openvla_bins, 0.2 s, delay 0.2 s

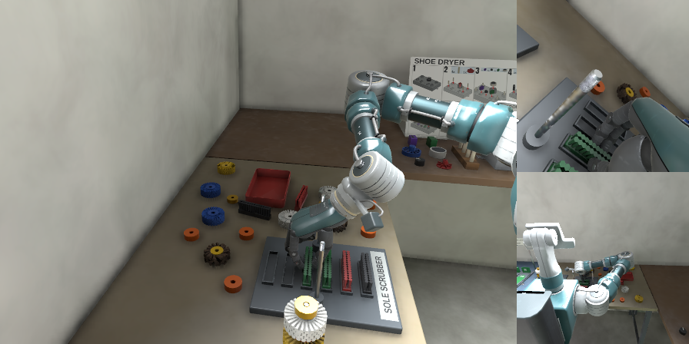R 96 179 727, -3 88 48, -99 -8 8, 11, tips 15 30 125, 23 57 125, 7 56 125, -10 43 56, -22 42 51. Base. Camera 538, 1 -89 -45

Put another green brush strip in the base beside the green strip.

128 129 128 128 129 128 32 127 119 130 128 131 129 129 134 131 128 128 128 128 128 128 128 128 128
